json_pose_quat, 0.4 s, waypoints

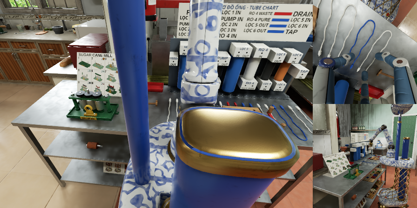R 431 -18 174, 0 1 -100, 0 100 1, 57, tips 0 -36 146, 31 19 147, -32 18 147. Base. Camera -317 80 649, 80 8 -59, 11 -99 0
{"arm": {"position": [0.431, -0.018, 0.174], "rotation": [0.001, 0.001, 1.000, 0.006], "gripper": 0.057, "thumb": [0.000, -0.036, 0.146], "index": [0.031, 0.019, 0.147], "middle": [-0.032, 0.018, 0.147]}, "base": [0.000, 0.000, 0.000]}

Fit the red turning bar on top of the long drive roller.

{"arm": {"position": [0.431, -0.016, 0.175], "rotation": [0.001, 0.001, 1.000, 0.005], "gripper": 0.056}, "base": [0.000, -0.026, 0.000]}
